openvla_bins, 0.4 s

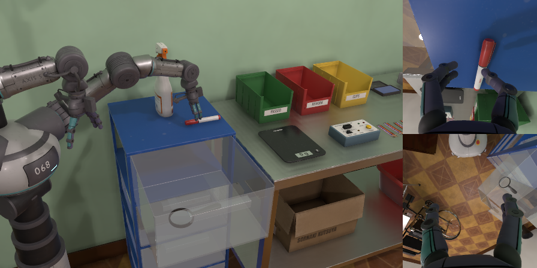R -270 0 880, 0 86 51, 41 -47 78, 83, tips 0 -50 96, 8 49 97, -8 49 97. L -19 -68 1343, 16 81 56, -35 -49 80, 32, tips 0 22 96, 8 -22 97, -8 -21 97. Camera 1564, 0 -86 -51

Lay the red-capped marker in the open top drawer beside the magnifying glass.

128 128 128 128 128 128 255 128 128 128 128 128 128 128 128 128 125 127 147 128 128 128 99 128 128 128 128 128 128 128 128 128
